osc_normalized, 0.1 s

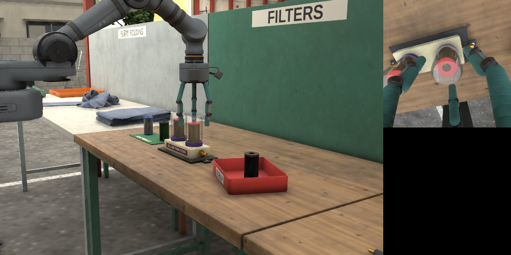R 640 -98 127, 0 0 -100, 47 -88 -1, 84. Camera -85 -1258 357, 52 84 -18, 85 -53 0

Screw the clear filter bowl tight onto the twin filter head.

[-0.030, -0.002, 0.117, -0.004, -0.065, 0.029, -0.31]
